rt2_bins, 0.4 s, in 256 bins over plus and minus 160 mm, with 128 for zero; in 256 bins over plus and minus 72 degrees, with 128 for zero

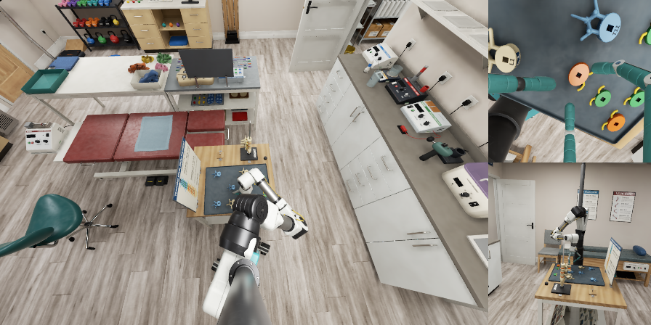R 102 -403 868, -3 -2 -100, -90 -44 3, 57, tips 0 -25 168, 35 20 199, -34 20 200. Base. Head -69 61. Camera -8 -68 2031, 17 -44 -88, -94 -35 0

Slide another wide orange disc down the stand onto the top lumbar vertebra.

0 127 127 119 117 150 127 172 128 128 128 128 128 128 128 128 128 128 128 128 128 128
